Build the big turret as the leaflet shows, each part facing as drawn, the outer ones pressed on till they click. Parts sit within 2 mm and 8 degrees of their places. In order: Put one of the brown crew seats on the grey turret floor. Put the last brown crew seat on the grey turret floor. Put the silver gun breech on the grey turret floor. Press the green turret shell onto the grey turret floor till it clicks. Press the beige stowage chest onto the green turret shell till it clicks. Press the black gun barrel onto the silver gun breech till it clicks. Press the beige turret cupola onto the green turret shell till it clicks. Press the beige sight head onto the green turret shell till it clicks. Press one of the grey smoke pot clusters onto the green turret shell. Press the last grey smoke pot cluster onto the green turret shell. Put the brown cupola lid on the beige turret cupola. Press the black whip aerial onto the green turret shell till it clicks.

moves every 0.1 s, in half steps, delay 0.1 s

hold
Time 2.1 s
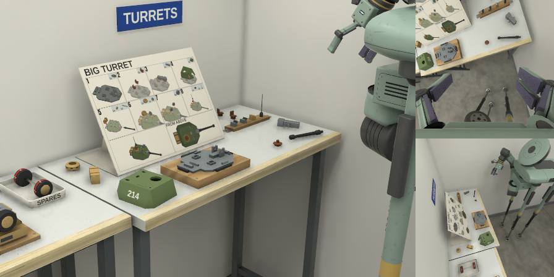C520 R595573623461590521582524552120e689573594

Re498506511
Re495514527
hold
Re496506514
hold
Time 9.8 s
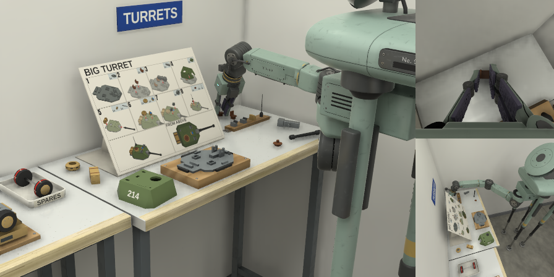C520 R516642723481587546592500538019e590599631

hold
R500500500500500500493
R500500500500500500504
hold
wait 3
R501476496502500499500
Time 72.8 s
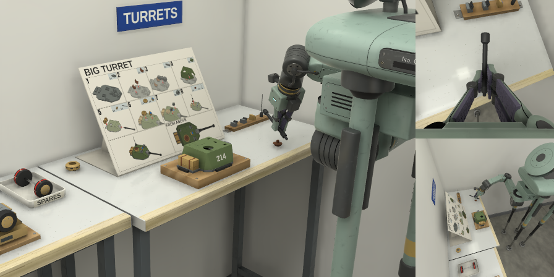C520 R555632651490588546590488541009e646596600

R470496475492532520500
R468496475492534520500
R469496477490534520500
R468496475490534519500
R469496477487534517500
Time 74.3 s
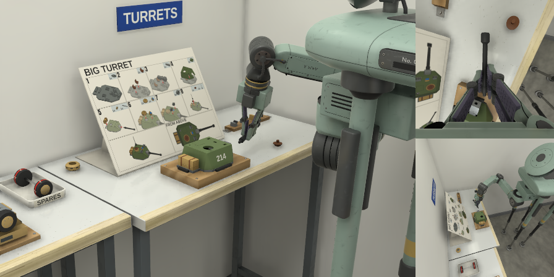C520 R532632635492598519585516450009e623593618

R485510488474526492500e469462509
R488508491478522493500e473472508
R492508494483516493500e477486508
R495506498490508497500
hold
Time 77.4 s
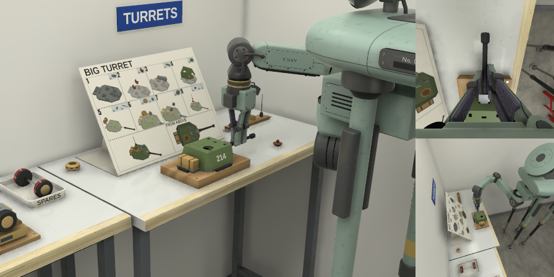C520 R525634628500600500574500433009e614586621

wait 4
R501498502
hold
hold
R500498500
R497498497500500500510
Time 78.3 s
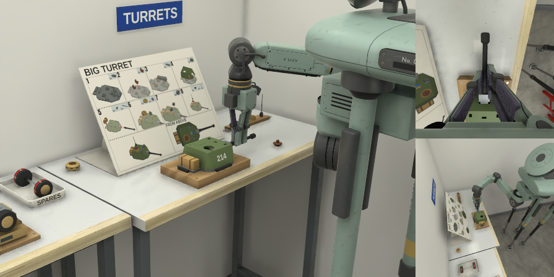C520 R525634629500600500574500433009e614586621

R497498497500500500509
hold
hold
hold
hold
hold
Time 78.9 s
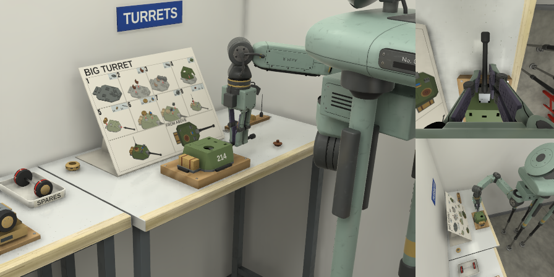C520 R525634628500600500574500433018e614585622

hold
R499502498
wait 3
R497478499501500502500
R492458494504498505500
R471444485511494513500
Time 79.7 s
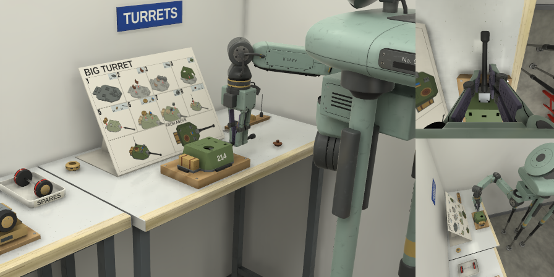C520 R524630628499600501574502433018e614584621

R449442476517490519503e485482501
R423448468520484520500
R404458464519480519505
R392468460519478517500
R392480458515478514504
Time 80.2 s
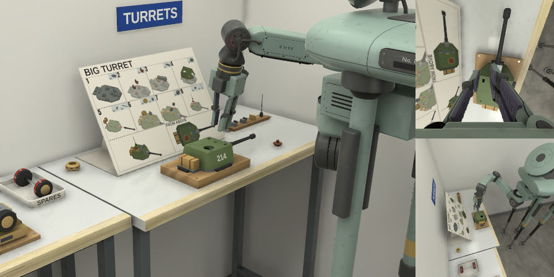C520 R506618621483597515580522445023e602577623

R393488457512476510500
R395492455510476509506e406492510
R395496448510476511500
R394496447510476511506e405498502
R395496444512476510500e398518505
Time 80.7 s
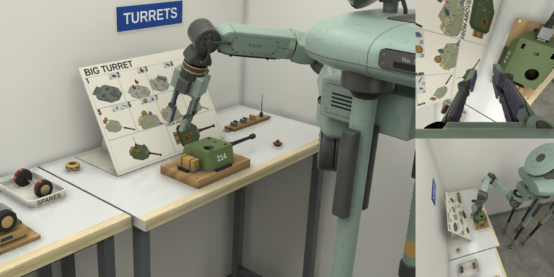C520 R476616607470593521588536468036e578574625

R396498441512476510506e396522499
R399500443512478509500e402510488
R399498443513478508507
R395498444515476505500
R395500450513476502507
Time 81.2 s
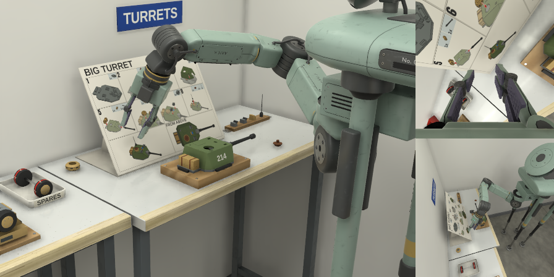C520 R452615594460589523589543488048e552575622

R392504460515476495500
R392510471515476488504
R399518491513478478500
R414526514511482473500
R431534533509484467500
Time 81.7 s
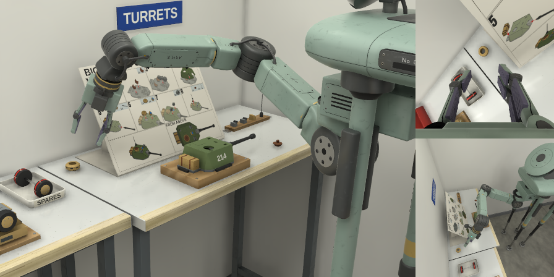C520 R425617587466590526594532512055e525575607

R445542549506486464500
R463552558502486465500
R475560562499486468500
R490558555498486477500
R498544537498490488500
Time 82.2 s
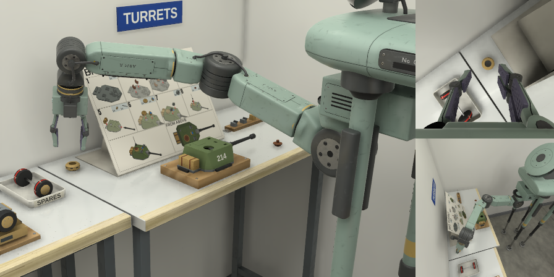C520 R414629599491596525597503525055e508584593

R501524521498494494500
hold
R501502502
hold
hold
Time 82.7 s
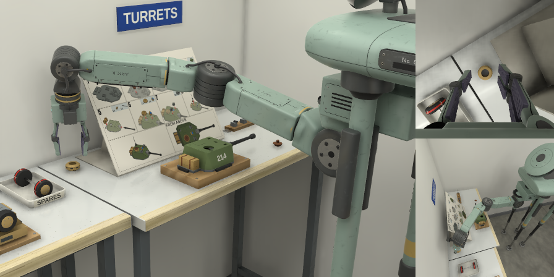C520 R414634603493597523596500529055e507586593

hold
R501520502
R501540504
R501546504
R500534500
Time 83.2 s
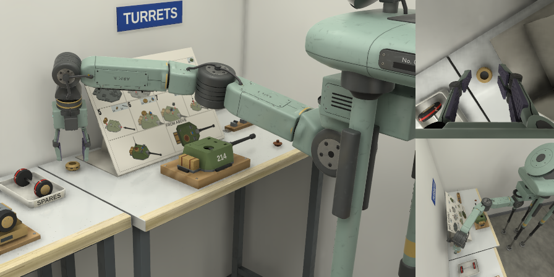C520 R414640603493597523596500529055e508588595

R499518498
hold
hold
R500500500500500500460
R500500500500500500460
R500500500500500500460
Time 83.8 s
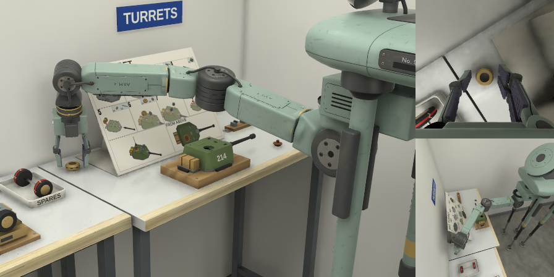C520 R414642603493597523596500529051e508590595

R500500500500500500460
R500500500500500500460
hold
hold
hold
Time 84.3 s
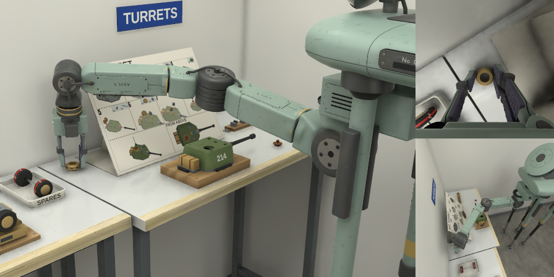C520 R414642603493597523596500529037e508590595

hold
hold
hold
hold
R502478493503498503500
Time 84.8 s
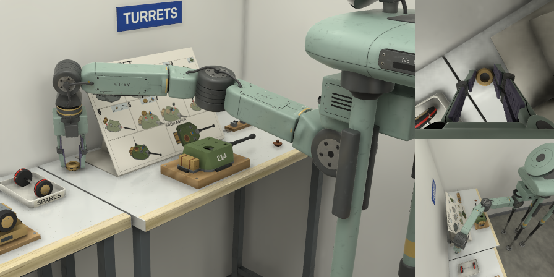C520 R414642603493597523596500529036e508590595

R505454483505496507500
R513434464505492515500
R525430444506488521500
R544434433502486525500
R561442434498484524500e576464558
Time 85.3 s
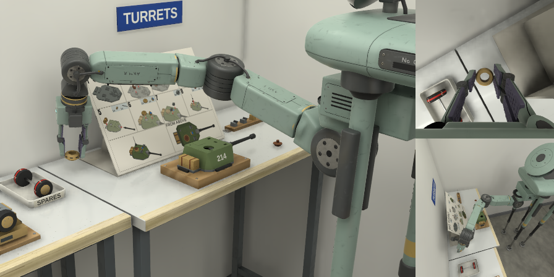C520 R419627592477594527592512537036e519579603

R580456444497482520500e584478562
R591468457495482517500
R603478474498484513500
R605488492499486509500
R612496509501486504500
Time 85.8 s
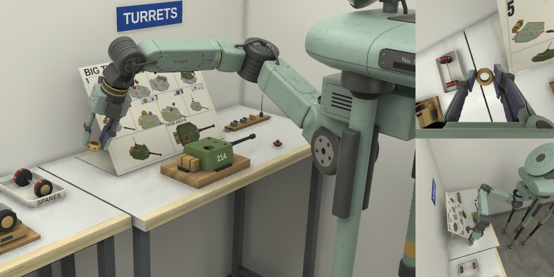C520 R439619583460589522584525548036e543575618

R612502522504484499500
R610504533506484494500
R607506538507486489500
R607504543508486487500
R607502543507484483500
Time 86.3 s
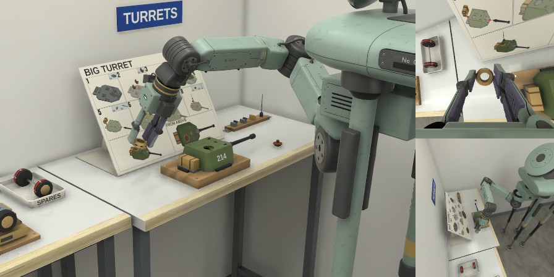C520 R468620589459589521577521560036e570576626

R607502543505484479500e591516510
R604502541502484476500e582518505
R600506536499486475500e577516500
R596508530499488473500e565514498
R576510522498492477500e545510497
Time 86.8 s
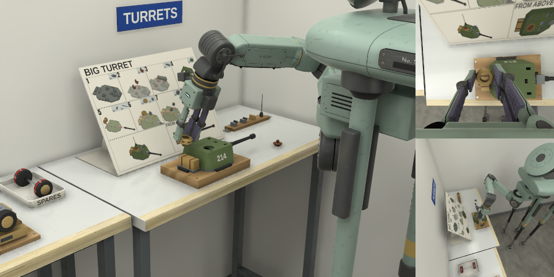C520 R495620598473595519570506571036e592580627

R552510515496496482500
R527508510497498491500
hold
hold
hold
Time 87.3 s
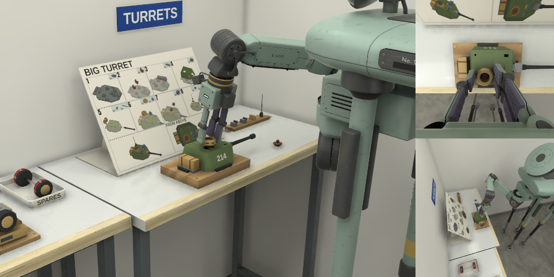C520 R504622601482597516569500573036e596581626

R500508500
R502516499502498499500
R503514501
hold
R499502503
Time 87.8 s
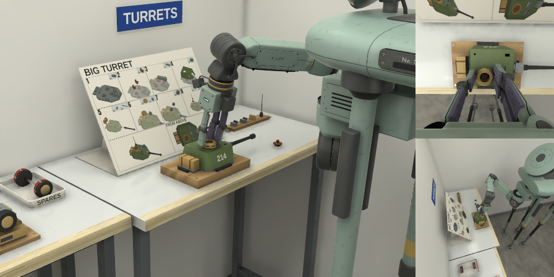C520 R504624601482597517568500574036e597582626

hold
R498504501
R497504499
R499504498
R502504499
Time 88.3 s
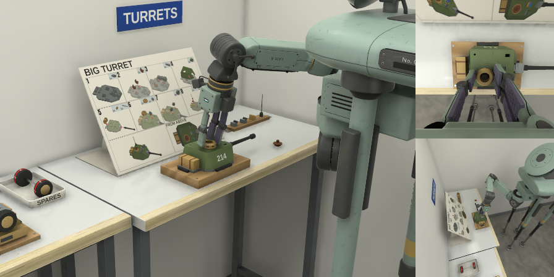C520 R504625601483597517568499573036e596582626

hold
R500502500
R499508503
R499516503
R499526503
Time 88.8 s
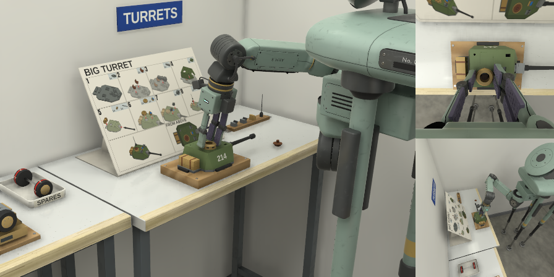C520 R504625601482597517568500573036e597583626

R499534503
hold
R499530503
R501514502
R501498502
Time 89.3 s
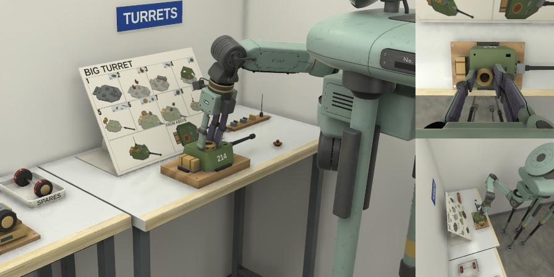C520 R504626601482597517568500573036e597583626

R500494500
R500494500500500500500
hold
hold
R500500500
R500502500500500500510
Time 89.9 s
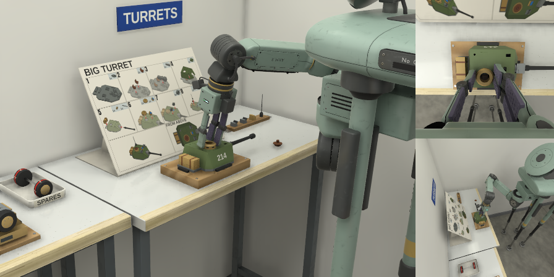C520 R504625601482597516568500573036e597583626

R500502500
hold
hold
hold
hold
R503480503503500501500
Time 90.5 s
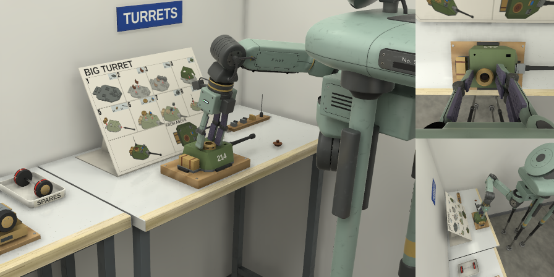C520 R504626601482597516568500573047e597583626

R504462511506500504500
R512456538512502509500
R522468568517502513497
R530484591519500512500
R534498601520500510495
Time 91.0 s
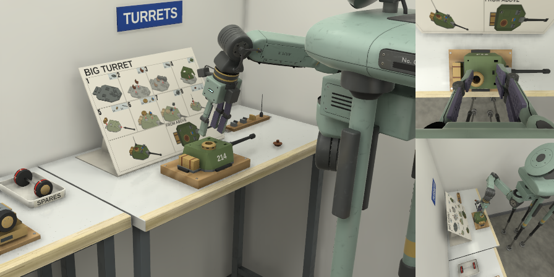C520 R508617611476594526569498573045e608583623

R534510602518502504500
R534514602516504503500
R533516603515504501500e545536488
R535516604514502497495
R535514604513502495500
